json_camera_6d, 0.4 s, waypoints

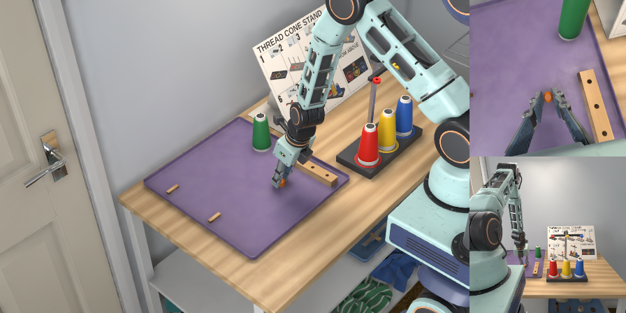R 128 58 1859, -18 58 79, 67 -52 53, 23. Base. Camera 1287, -7 -76 -65
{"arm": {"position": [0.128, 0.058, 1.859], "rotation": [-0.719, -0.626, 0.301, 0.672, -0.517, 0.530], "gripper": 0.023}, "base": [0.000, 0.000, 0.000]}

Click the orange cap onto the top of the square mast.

{"arm": {"position": [0.127, 0.050, 1.852], "rotation": [-0.719, -0.627, 0.300, 0.672, -0.517, 0.531], "gripper": 0.013}, "base": [0.000, 0.000, 0.000]}
